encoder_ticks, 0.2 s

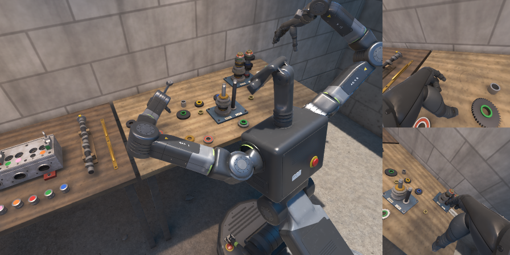R joints 24 124 40 98 -59 93 -151, 369 -344 381, 0 0 -100, 100 0 0, 96, tips 15 -12 123, 21 106 124, 4 106 125, -13 107 122, -28 104 102. L joints 134 46 -122 97 75 -43 94, 659 196 94, 19 -46 -87, -92 -38 0, 53, tips 15 -1 125, 15 -93 126, 6 -44 74, -10 -40 66, -21 -39 60. Torso joints 135. Base. Camera -253 606 842, 62 -40 -67, -58 -81 -5
2318,3460,2501,3167,1375,3104,325,96,15,-12,123,21,106,124,4,106,125,-13,107,122,-28,104,102,3572,2577,660,3155,2900,1561,3117,53,15,-1,125,15,-93,126,6,-44,74,-10,-40,66,-21,-39,60,135,0,0,2048

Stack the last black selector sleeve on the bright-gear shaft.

2319,3461,2502,3165,1376,3106,324,96,15,-12,123,21,106,124,4,106,125,-13,107,122,-28,104,102,3552,2590,649,3077,2909,1564,3097,53,15,-1,124,15,-94,126,6,-43,74,-10,-40,66,-22,-39,59,135,0,0,2048
